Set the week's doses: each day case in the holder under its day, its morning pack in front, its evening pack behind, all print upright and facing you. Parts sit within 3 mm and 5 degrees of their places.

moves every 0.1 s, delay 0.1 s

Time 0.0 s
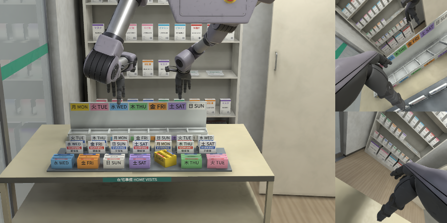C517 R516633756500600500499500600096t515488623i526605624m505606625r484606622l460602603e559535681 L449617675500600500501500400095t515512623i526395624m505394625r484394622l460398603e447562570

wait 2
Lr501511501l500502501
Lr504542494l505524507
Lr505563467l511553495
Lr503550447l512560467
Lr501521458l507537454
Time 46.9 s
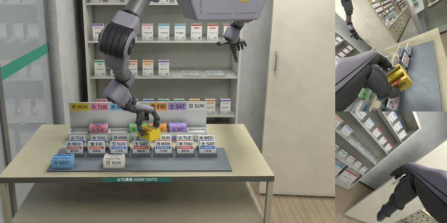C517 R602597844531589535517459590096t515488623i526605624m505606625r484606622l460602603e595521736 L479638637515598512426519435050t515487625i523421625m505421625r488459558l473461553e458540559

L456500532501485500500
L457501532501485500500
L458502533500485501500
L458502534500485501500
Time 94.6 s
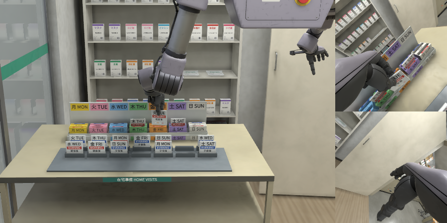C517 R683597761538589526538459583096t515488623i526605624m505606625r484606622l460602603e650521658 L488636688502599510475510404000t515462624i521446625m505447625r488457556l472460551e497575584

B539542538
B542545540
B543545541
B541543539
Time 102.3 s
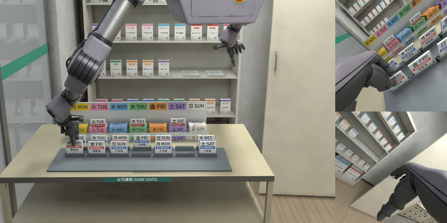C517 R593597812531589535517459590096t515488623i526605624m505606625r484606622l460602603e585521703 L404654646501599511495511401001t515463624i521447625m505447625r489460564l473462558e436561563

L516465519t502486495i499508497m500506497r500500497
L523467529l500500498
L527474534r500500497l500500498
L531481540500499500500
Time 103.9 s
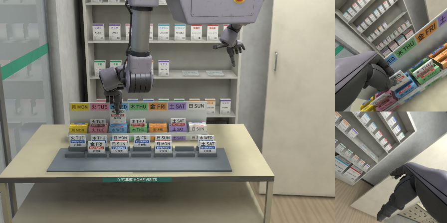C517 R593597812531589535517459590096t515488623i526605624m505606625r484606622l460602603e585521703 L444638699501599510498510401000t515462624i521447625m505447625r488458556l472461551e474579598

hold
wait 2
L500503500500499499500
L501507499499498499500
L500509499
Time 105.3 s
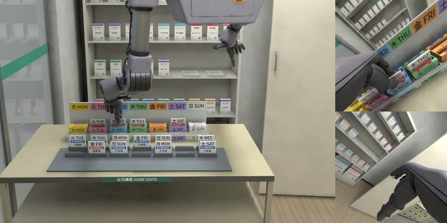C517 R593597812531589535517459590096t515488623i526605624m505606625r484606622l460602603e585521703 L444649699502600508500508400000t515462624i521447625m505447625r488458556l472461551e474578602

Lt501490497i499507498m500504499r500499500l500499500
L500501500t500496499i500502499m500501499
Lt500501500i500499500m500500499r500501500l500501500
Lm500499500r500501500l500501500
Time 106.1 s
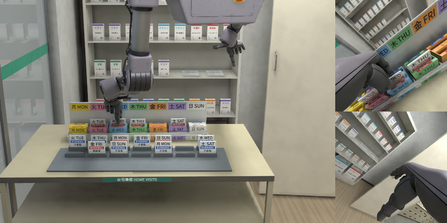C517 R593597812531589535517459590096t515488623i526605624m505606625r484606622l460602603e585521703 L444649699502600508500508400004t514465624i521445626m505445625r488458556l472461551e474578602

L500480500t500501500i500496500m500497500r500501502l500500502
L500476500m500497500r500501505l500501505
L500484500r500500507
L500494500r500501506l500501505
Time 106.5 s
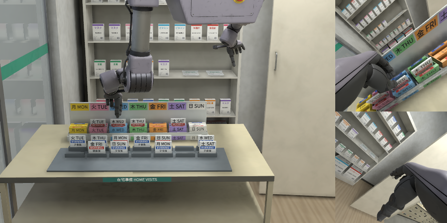C517 R593597812531589535517459590096t515488623i526605624m505606625r484606622l460602603e585521703 L444641699501600509500509400010t514466624i522441626m505441625r489459559l473462555e474578600

Lr500501505
Ll500501503
L500500499t501501500i500499500m500499500
L501503490t501504500i500496500m500496500l500500501
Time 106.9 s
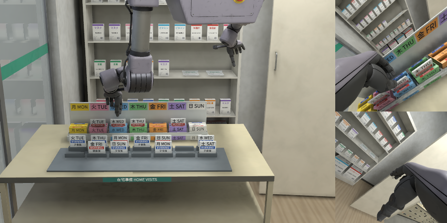C517 R593597812531589535517459590096t515488623i526605624m505606625r484606622l460602603e585521703 L444640699501600508500508400010t514466624i522440626m505440625r489460565l473463559e474578599

L504506477501501500500
L507510463t500503500
L509513451501502500500
L509514446501502501500
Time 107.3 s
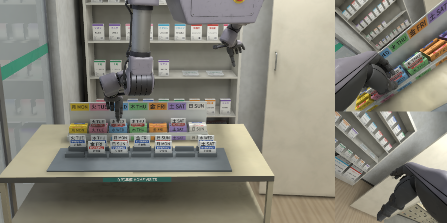C517 R593597812531589535517459590096t515488623i526605624m505606625r484606622l460602603e585521703 L446643687501600509499509400018t515470624i522437626m505437625r489460566l473462560e475579590

L509513447501502501500
L508511455501502500500
L506508467
L503505483
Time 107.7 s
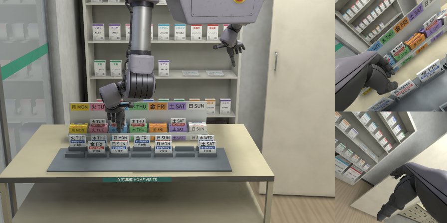C517 R593597811531589534517459590096t515488623i526605624m505606625r484606622l460602603e585521703 L449648666501599511495511401018t515470624i522436626m505437625r489460566l473462560e477576570

L501502494
hold
hold
L500508501t500499500i500502500
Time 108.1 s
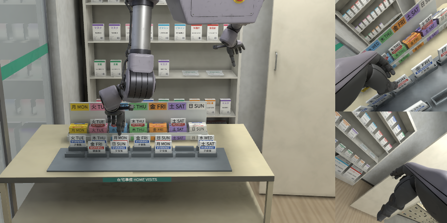C517 R593597812531589535517459590096t515488623i526605624m505606625r484606622l460602603e585521703 L450649663501599511495511401018t515470624i522436626m505437625r489460566l473462560e477575566

L500515501500500501500t500496500i500505500m500503500
L500517500t500495500i499506500m500504500
L500515499i499506499m500504500
L500509500t500496500i499506499m500504500
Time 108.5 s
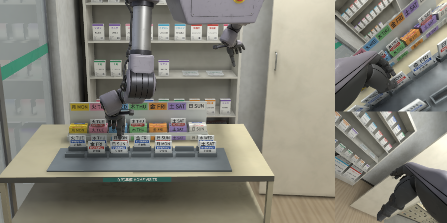C517 R593597812531589535517459590096t515488623i526605624m505606625r484606622l460602603e585521703 L449655663500599511495511401010t515466624i521442626m505440625r489460566l473462560e477575568

Lt500496500i499505500m500504500
Lt500496500i500504500m500504500
L500499500t500501500i500499500m500504500
L500490500t500501500m500504501
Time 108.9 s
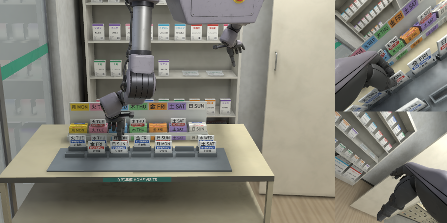C517 R593597812531589535517459590096t515488623i526605624m505606625r484606622l460602603e585521703 L449656663500599511495511401003t515464625i521446626m505444625r489460566l473462560e477576569

L498481502m500505501
L486479510t500493498i500504499m500501499
L472482520t501488496i499507498m500502497r500499498l500500498
L460484527t501484495i499509497m500504496r500500497
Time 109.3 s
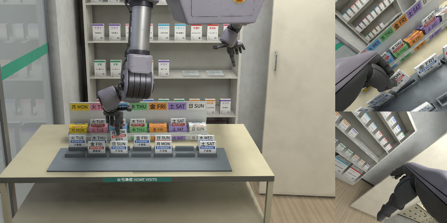C517 R593597812531589535517459590096t515488623i526605624m505606625r484606622l460602603e585521703 L446649666500599511495511401001t515463624i521446625m505447625r489460566l473462559e475575568

L455486529500499500500r500500497l500500497
L453487528t502487496r500500497
L452487529500499500500r500500497l500500498
L452488528500499500500r500500497l500500498
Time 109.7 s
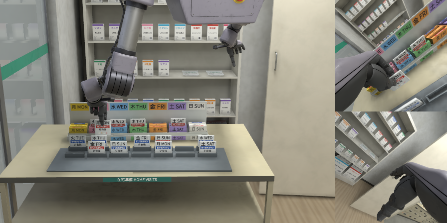C517 R593597812531589535517459590096t515488623i526605624m505606625r484606622l460602603e585521703 L426643679500599511496511401000t515462624i521446625m505447625r489460562l473462556e459575578

L452489529500499500500
L452490530500499500500r500499497l500500498
L456492528500499500500
L466495523r500499498l500499498
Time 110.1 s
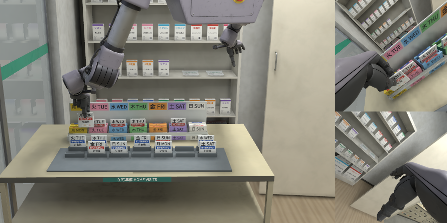C517 R593597812531589535517459590096t515488623i526605624m505606625r484606622l460602603e585521703 L408640690501599511497511401000t515462624i521446625m505447625r489460559l473462554e445572594

L477498517
L488500509r500499499l500499498
hold
hold
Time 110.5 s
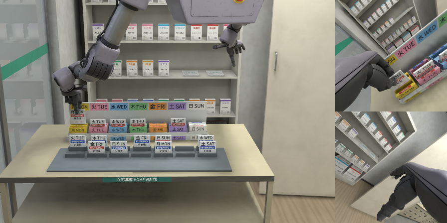C517 R593597812531589535517459590096t515488623i526605624m505606625r484606622l460602603e585521703 L397638698501599511498511401000t515462624i521446625m505447625r488458556l473461552e439568606

Lm500505498r500499499l500499499
hold
L500503500498499501500
L501506500497499501500
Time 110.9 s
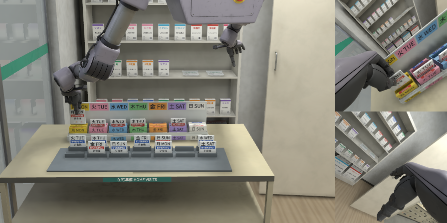C517 R593597812531589535517459590096t515488623i526605624m505606625r484606622l460602603e585521703 L397638698501599511498511401000t515462624i521446625m505447625r488457556l472460551e439568606

L501508501
L500511500
L500516499
L500518500
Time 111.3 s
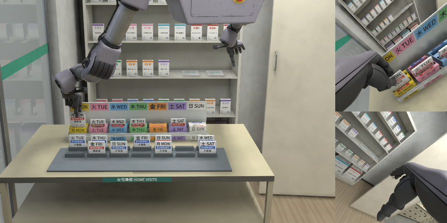C517 R593597812531589535517459590096t515488623i526605624m505606625r484606622l460602603e585521703 L397643697500600508499508400000t515462624i521446625m505447625r488457555l472460551e440568609

L500516500
L500513500
hold
L500502500
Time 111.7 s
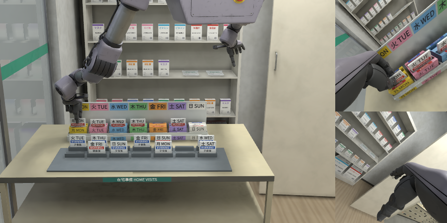C517 R593597812531589535517459590096t515488623i526605624m505606625r484606622l460602603e585521703 L398649697500600508499508400000t515462624i521446625m505447625r488457555l472460551e441567613

L500500500
hold
Lt503488496m500504498
L500501500t501495498i500504499m500502499
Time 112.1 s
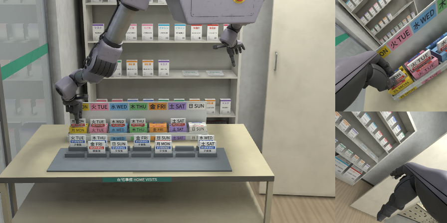C517 R593597812531589535517459590096t515488623i526605624m505606625r484606622l460602603e585521703 L398649698500600508499508400000t515462624i521446625m505447625r488457555l472460551e441567614

Lt499500500i500499500m500499500
L500501500t500501500
Li500499500m500499500
Lt500501500i500499500m500499500
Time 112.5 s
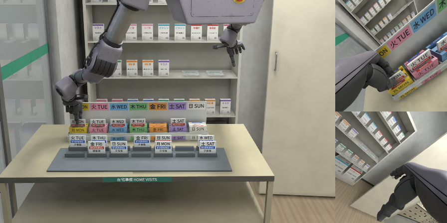C517 R593597812531589535517459590096t515488623i526605624m505606625r484606622l460602603e585521703 L398650697499600508499508400003t515464624i521445625m505445625r488457555l472460551e441567614

Lt500502500i500498500m500498500
L500496500t500503500i500497500m500497500
L500490500t500502500i500497500m500497500r500501503l500501502
L500482500m500497500r500502506l500501504
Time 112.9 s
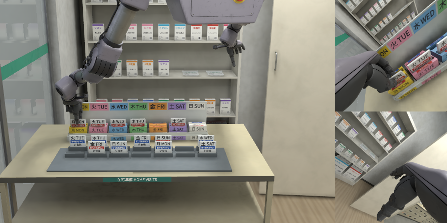C517 R593597812531589535517459590096t515488623i526605624m505606625r484606622l460602603e585521703 L398649698500600508499508400007t515465624i521443625m505443625r488457555l472460551e441567614

L500476500i500498500r500502508l500502506
L499481500i500499500l500501505
L499492500r500501504l500501504
Ll500500503
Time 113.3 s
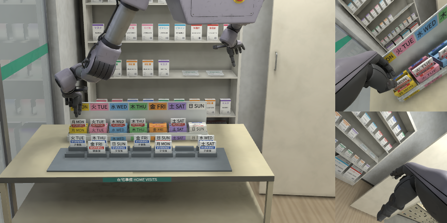C517 R593597812531589535517459590096t515488623i526605624m505606625r484606622l460602603e585521703 L397640698499600508499508400010t515466624i522440625m505440625r489460564l473462557e440568608

L501500500r500500502
hold
hold
L502503487i500499500m500499500
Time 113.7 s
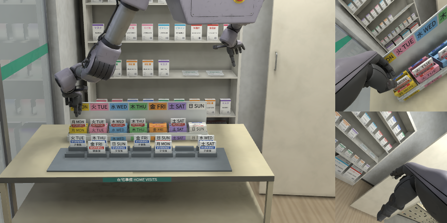C517 R593597812531589535517459590096t515488623i526605624m505606625r484606622l460602603e585521703 L398640698499600508499508400010t515466624i522440625m505440625r489460566l473462559e440568608

L505506473501500500500t500504500i500496500m500496500
L508510457502500499500
L509512450503500499500
L509513447503500500500
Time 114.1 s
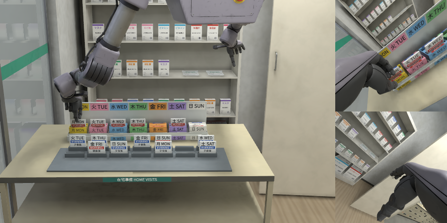C517 R593597812531589535517459590096t515488623i526605624m505606625r484606622l460602603e585521703 L400643684500599510499510401017t515470624i522437625m505437625r489460566l473462559e440569596

L508512450503500500500
L507509460
L505506472501500499500
L503503487
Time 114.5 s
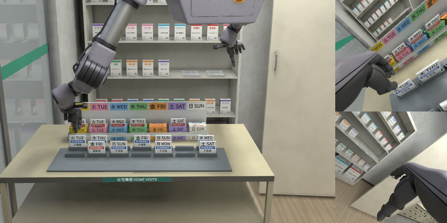C517 R593597812531589534517459590096t515488623i526605624m505606625r484606622l460602603e585521703 L403648665500599513499513401018t515470624i522436625m505436625r489460566l473462559e439567575

L500501496
hold
L500500500
L500501500t500498500i500502500m500502500
L500507501501501500500t500494500i499505500m500505500
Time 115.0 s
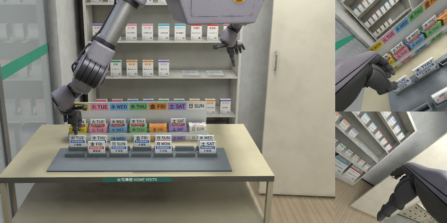C517 R593597812531589535517459590096t515488623i526605624m505606625r484606622l460602603e585521703 L404648663501599514499514401018t515470624i522436625m505436625r489460566l473462559e438565571

L500514501i499506500m500505500
L500517501t500495500i499506500m500505500
L500515500t500496500i499506500m500505500
L500509500t500496500i499506500m500505500
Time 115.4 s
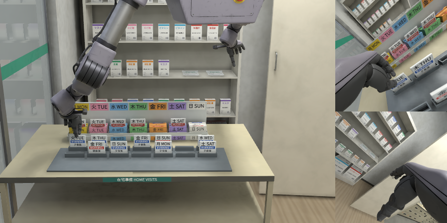C517 R593597812531589535517459590096t515488623i526605624m505606625r484606622l460602603e585521703 L404653663501599515498515401007t515465624i521442626m505442625r489460566l473462559e439567575

Lt500495500i499505500m500505500
Lt501498499i500503499m500501499
L500500499t501492497i500505497m500503498r500500499l500500499
L500491499t502487495i499507497m500505497r500500497l500500497
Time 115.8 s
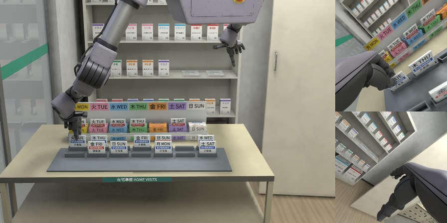C517 R593597812531589535517459590096t515488623i526605624m505606625r484606622l460602603e585521703 L404655663501599515498515401001t515463625i521446627m505446626r489460566l473462559e440567576

L500479502t502485495i499508497m500506497
L502470510r500500497
L506466520i499509496r500500497l500500498
L510466532l500500498
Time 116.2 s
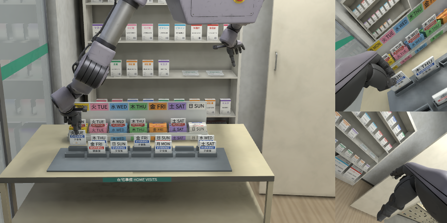C517 R593597812531589535517459590096t515488623i526605624m505606625r484606622l460602603e585521703 L404650664501599514498514401000t515461624i521446626m505446625r489460563l473462557e439566573

L512469541500499500500r500500497l500500498
L514472546l500499498
L514474547r500499497l500499498
L514478548500499501500
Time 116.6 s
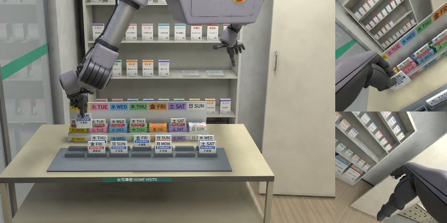C517 R593597812531589535517459590096t515488623i526605624m505606625r484606622l460602603e585521703 L409634681501599514499514401000t515461624i521446625m505446625r489460559l473462554e442569580

L515485547r500499498l500499498
L517502541500499500500
L517517532500499500500
L515523517r500499499l500499499
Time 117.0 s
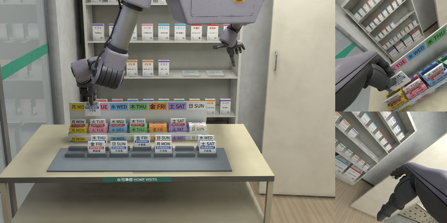C517 R593597812531589535517459590096t515488623i526605624m505606625r484606622l460602603e585521703 L414628698500599514500514401000t515461624i521446625m505446625r488458557l472461552e450573598

L511521507
L505513500
hold
hold
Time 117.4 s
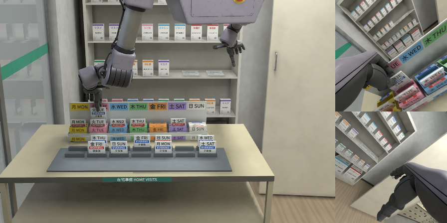C517 R593597812531589535517459590096t515488623i526605624m505606625r484606622l460602603e585521703 L420637705500599514501514401000t515461624i521446625m505446625r488457556l472460551e456575605

L500500500
L500501500499499500500
L500504501496499501500
L500507502494498501500
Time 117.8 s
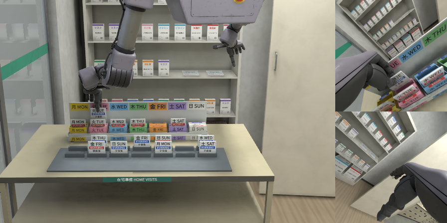C517 R593597812531589535517459590096t515488623i526605624m505606625r484606622l460602603e585521703 L420637705499599513502513401000t515461624i521446625m505446625r488457556l472460551e456575605

L500509501496499501500
L500511500
L500515499
L500518500
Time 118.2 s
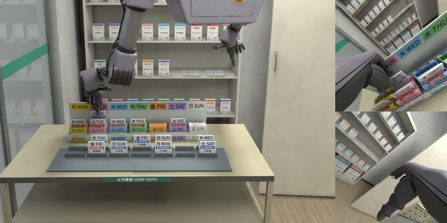C517 R593597812531589535517459590096t515488623i526605624m505606625r484606622l460602603e585521703 L420642705498600508502508400000t515461624i521446625m505446625r488457556l472460551e457574609

L500516500
L500511500
hold
hold
